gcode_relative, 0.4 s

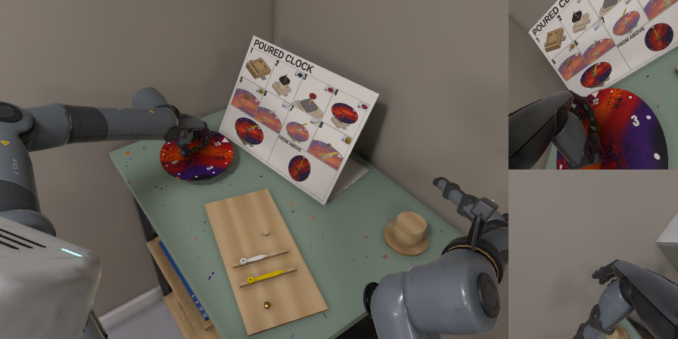R 636 -27 353, 67 73 -16, 70 -68 -21, 96, tips 17 -13 122, 29 106 123, 6 107 125, -18 107 121. L 546 634 54, -1 1 -100, -96 -26 1, 10, tips 17 -28 108, 25 -63 109, 6 -45 63, -14 -43 57. Camera 129 -144 783, 46 57 -68, 77 -63 -1

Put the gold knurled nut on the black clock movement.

T2 G91 G1 X1.6 Y0.7 Z-0.2 A-0.3 B0.0 C-23.6 S0.0
